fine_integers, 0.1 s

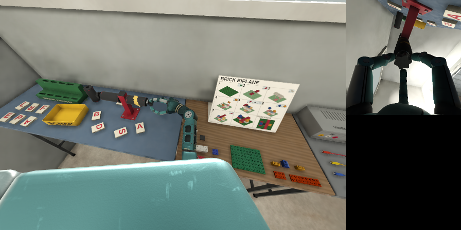R -49 569 147, -96 26 0, -26 -95 19, 43, tips 0 -30 151, 26 15 152, -26 15 152. Base. Head 86 52. Camera 35 75 653, 4 61 -79, 100 -7 0
-4945,56895,14658,-21254,4971,21888,4312,0,-3027,15131,2586,1493,15191,-2551,1473,15151,0,0,0,15007,9068

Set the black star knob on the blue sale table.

-4948,57034,14686,-21801,11109,24024,5078,0,-3388,15231,2934,1647,15190,-2919,1697,15250,-9,0,7,14995,9069
